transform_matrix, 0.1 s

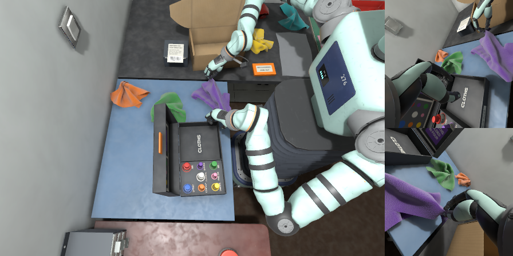R 423 -206 86, 0 0 -100, 97 23 0, 0, tips 13 42 103, 18 53 104, 4 54 105. L 430 69 173, 0 0 -100, -82 58 0, 30, tips 13 -18 104, 17 -60 105, 4 -60 106. Base. Camera 539 379 870, -2 -39 -92, -100 1 2
right matrix: -0.233 0.972 -0.002 0.423 0.972 0.233 -0.002 -0.206 -0.001 -0.002 -1.000 0.086; gripper: 0.000; thumb: 0.013 0.042 0.103; index: 0.018 0.053 0.104; middle: 0.004 0.054 0.105
left matrix: -0.576 -0.818 0.001 0.430 -0.818 0.576 0.002 0.069 -0.003 0.000 -1.000 0.173; gripper: 0.030; thumb: 0.013 -0.018 0.104; index: 0.017 -0.060 0.105; middle: 0.004 -0.060 0.106
base: 0.000 0.000 0.000

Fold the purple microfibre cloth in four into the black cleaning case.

right matrix: -0.182 0.983 -0.003 0.429 0.983 0.182 -0.001 -0.199 -0.001 -0.003 -1.000 0.110; thumb: 0.016 0.063 0.091; index: 0.017 0.040 0.099; middle: 0.004 0.045 0.101
left matrix: -0.576 -0.818 0.001 0.431 -0.818 0.576 0.001 0.069 -0.002 0.000 -1.000 0.172; gripper: 0.029; middle: 0.004 -0.060 0.105
